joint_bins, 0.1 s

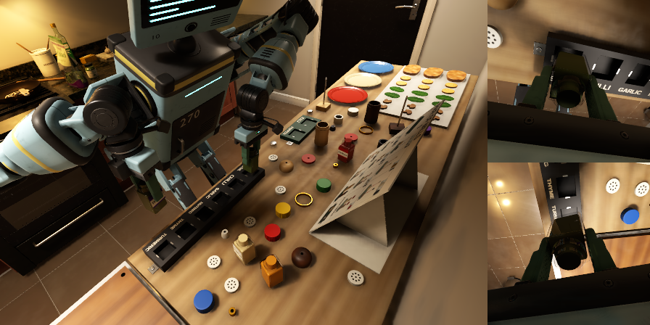R joints 148 82 -95 128 -70 107 -47, 343 -376 1072, 0 1 -100, 100 9 0, 44. L joints 145 6 -117 112 -63 54 90, 357 -30 938, -8 -8 -99, -1 -100 8, 44. Torso joints 410. Base. Camera 805 -542 1479, -53 56 -64, 78 62 -10

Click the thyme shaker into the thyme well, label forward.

128 128 128 128 128 128 128 81 128 128 128 129 127 127 129 80 128 128 128 128
